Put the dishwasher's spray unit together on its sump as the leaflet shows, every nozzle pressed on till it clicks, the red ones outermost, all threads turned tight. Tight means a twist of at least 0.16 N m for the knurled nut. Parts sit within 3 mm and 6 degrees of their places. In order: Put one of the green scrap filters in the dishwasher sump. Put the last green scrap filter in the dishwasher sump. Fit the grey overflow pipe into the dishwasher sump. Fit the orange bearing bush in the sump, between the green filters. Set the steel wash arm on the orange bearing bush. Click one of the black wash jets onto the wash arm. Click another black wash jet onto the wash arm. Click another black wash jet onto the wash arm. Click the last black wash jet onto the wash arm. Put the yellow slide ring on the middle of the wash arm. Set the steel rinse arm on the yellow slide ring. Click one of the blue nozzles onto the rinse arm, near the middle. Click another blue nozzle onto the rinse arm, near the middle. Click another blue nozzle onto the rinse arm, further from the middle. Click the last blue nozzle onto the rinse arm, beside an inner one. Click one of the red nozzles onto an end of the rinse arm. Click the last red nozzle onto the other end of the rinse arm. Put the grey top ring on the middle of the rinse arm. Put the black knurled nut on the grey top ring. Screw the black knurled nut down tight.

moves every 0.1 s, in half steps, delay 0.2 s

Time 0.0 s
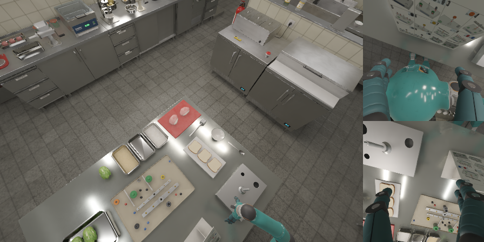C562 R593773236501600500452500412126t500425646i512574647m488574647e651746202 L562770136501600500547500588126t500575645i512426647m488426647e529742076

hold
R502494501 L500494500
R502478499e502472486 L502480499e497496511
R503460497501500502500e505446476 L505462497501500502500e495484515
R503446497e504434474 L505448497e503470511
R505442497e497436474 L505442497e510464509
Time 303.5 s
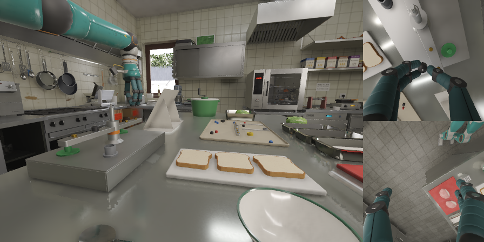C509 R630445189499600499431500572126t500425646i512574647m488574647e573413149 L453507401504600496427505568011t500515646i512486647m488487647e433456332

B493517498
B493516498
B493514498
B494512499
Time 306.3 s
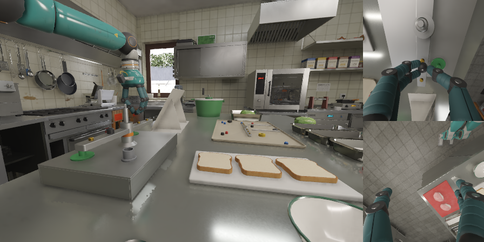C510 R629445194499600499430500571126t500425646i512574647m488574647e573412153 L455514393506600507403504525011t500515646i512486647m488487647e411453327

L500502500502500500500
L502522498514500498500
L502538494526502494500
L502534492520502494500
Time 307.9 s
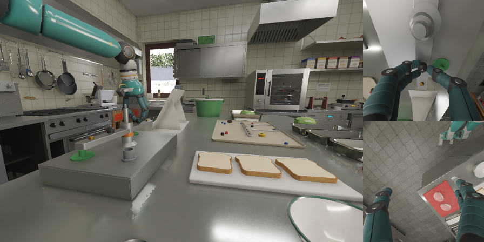C510 R629445193499600499430500571126t500425646i512574647m488574647e572412153 L456523394508598519403503525010t500515646i512487647m488487647e406453324

L502506506470500508500
L502506504480500504500
hold
L500504500
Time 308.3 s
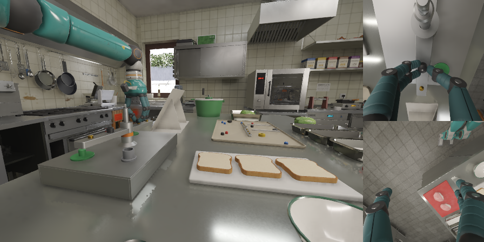C510 R626445193499600499429500571126t500425646i512574647m488574647e570412152 L452523393504600500403504524010t500515646i512487647m488487647e413456328

hold
Lt500491496i500506498m500506497
L500506500t500486494i500510497m500510496
L500508500t500483492i500513495m500513494
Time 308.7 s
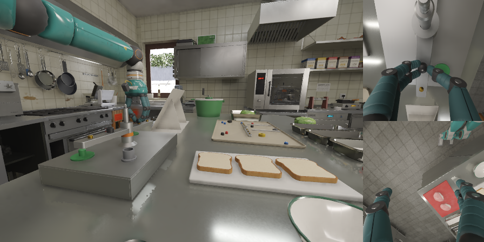C510 R629445194499600499430500571126t500425646i512574647m488574647e572412153 L456523395503600497403504524010t500515646i512487647m488487647e419457331

L500512500
L500516500
L500518500i500514495
L500520500
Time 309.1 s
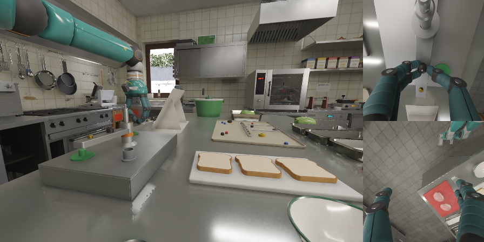C510 R626445193499600499429500571126t500425646i512574647m488574647e570412152 L452524393504600498403504524008t500513645i512487646m488489646e415457329

L500522500
L498520500
hold
hold
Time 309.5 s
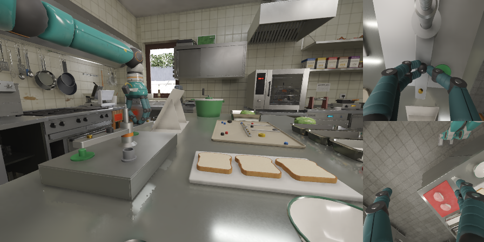C510 R626445193499600499429500571126t500425646i512574647m488574647e570412152 L452525393504600498403504524008t500514645i512487646m488489646e415458330

L498522500
L498524500
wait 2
L498516500504500502500t500484493i500512496m500511496
L498506500510500500500t500486495i500510497m500509497
L498498500t500488495i500509497m500508497
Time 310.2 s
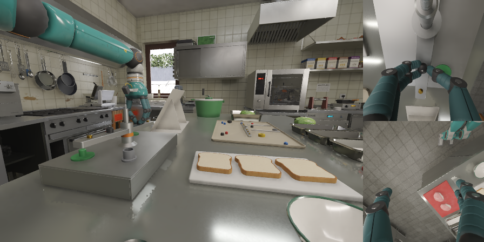C510 R626445193499600499429500571126t500425646i512574647m488574647e570412153 L452525393504600498403504524008t500514645i512488646m488489646e415458330

L500490500t500491497i500507498m500506498
L500486500502500500500t500492497i500507498
L500486500
hold
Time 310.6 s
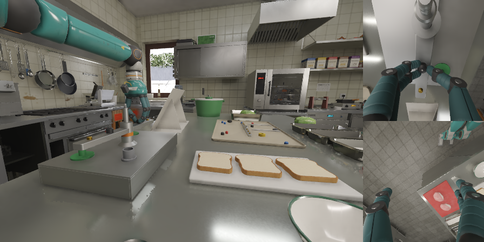C510 R629445194499600499430500571126t500425646i512574647m488574647e573412153 L456524394504600501403504524009t500514645i512487646m488488646e416456330

hold
L500508502500498500500
L498516502500494500500
L498516502
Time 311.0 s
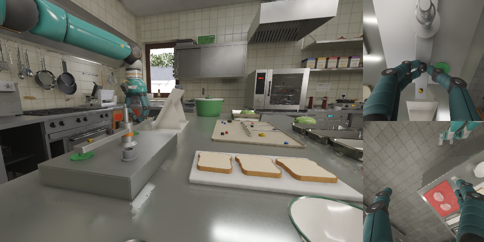C510 R629445193499600499430500571126t500425646i512574647m488574647e572412153 L456523394504600502403504524010t500514645i512486647m488488646e415456329

hold
L498502500
L498496500
L500496500
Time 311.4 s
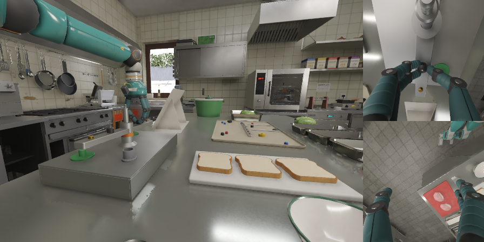C510 R626445193499600499429500571126t500425646i512574647m488574647e570412152 L452524393504600503402504521010t500514645i512487647m488488646e411457328

L500498500
hold
hold
Lt500496499i500504499m500503499
Lt500499500i500501500m500501500
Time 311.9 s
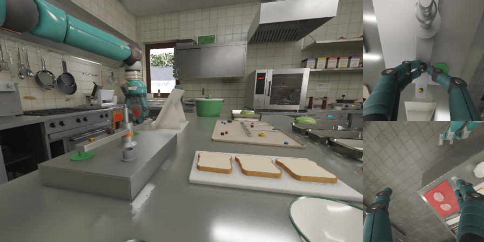C510 R629445193499600499430500571126t500425646i512574647m488574647e572412153 L456523394504600502402503522010t500514645i512487647m488488646e415456329

Lt500502500i500498500m500498500
Lt500503500i500497500m500497500
Lt500504499i500496499m500496499
Lt500508500i500492500m500491500
Lt500507500m500491500
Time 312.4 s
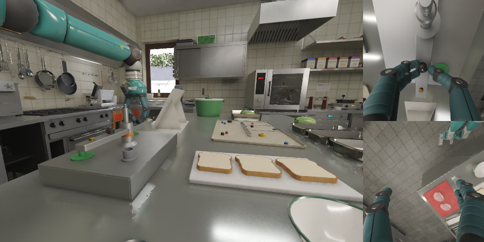C510 R629445193499600499430500571126t500425646i512574647m488574647e572412153 L456523394504600502402503522015t500517646i512484647m488485647e415456329

Lm500493500
Lm500497500
hold
hold
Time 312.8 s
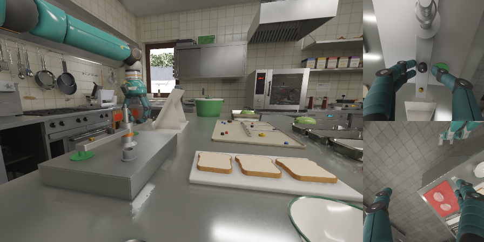C510 R629445194499600499430500571126t500425646i512574647m488574647e572412153 L456523394504600502402503522030t500524646i512477647m488477646e415456329

hold
L500490500
L500478500
L500462500
L500450500
L498452500e502482496
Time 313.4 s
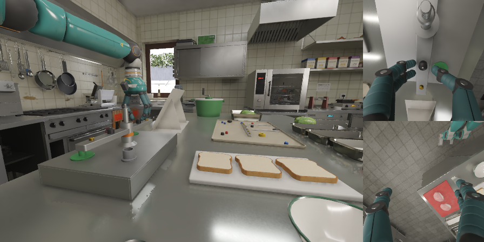C510 R629445194499600499430500571126t500425646i512574647m488574647e572412153 L456520394504600502402503522030t500525646i512477647m488477647e415456329

L500464500
L500480500
hold
hold
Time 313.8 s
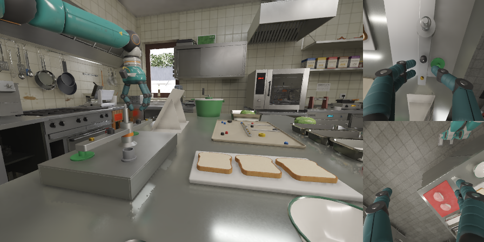C510 R629445193499600499430500571126t500425646i512574647m488574647e572412153 L456511394504600503402504522030t500525646i512477647m488477647e416453329

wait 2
B501498500
B501497500
B502495501
B503493501
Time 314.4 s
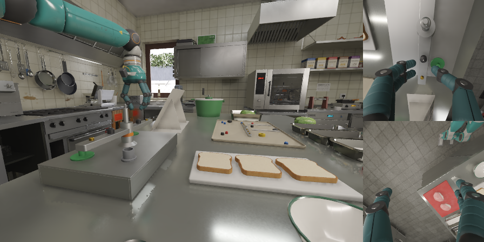C510 R629445194499600499430500571126t500425646i512574647m488574647e573412153 L456511394504600502402504522030t500525646i512477647m488477647e416453329

B504492501
B505490501
B505489502
B506487502
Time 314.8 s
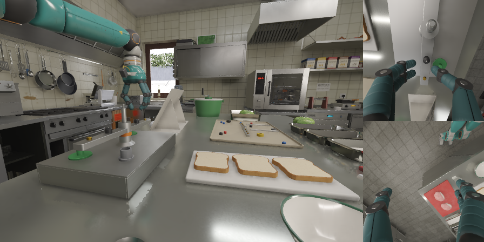C510 R626445193499600499429500571126t500425646i512574647m488574647e570412152 L452511393504600502402504521030t500525646i512477647m488477647e412452327

B507485502
B507484503
B508483503
B509481503
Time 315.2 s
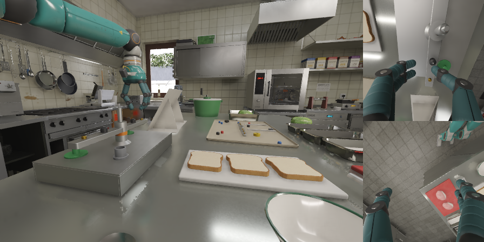C510 R633445193499600499430500571126t500425646i512574647m488574647e577413152 L460511394504600502402504522030t500525646i512477647m488477647e420453328

B509479503
B510478503
B511477503
B511475504
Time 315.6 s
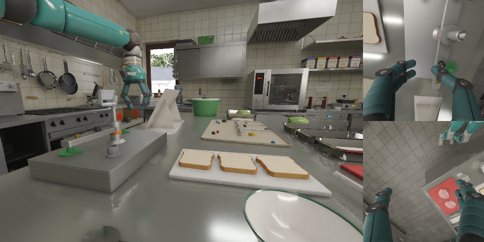C510 R629447195499600499429500571126t500425646i512574647m488574647e573414154 L455513395504600502402504521030t500525646i512477647m488477647e415455329

B512474504
B512473504
B513471504
B514470504
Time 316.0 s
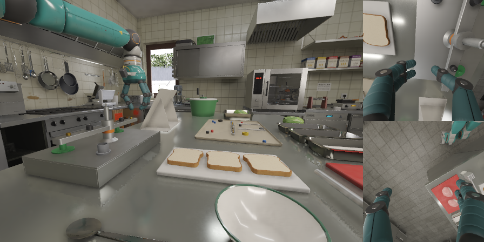C510 R631448192499600499430500571126t500425646i512574647m488574647e575415151 L458514393504600502402504521030t500525646i512477647m488477647e418456327

B514469505
B514468505
B515467505
B516466505
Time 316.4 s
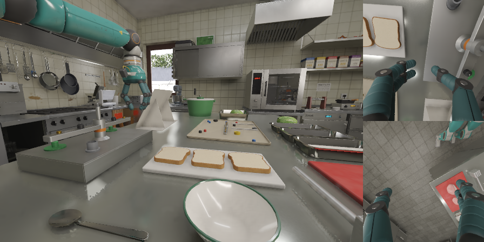C510 R627443191499600499429500571126t500425646i512574647m488574647e571410150 L453509390504600502402504521030t500525646i512477647m488477647e413450325

B516465505
B516465505
B517464505
B517463506
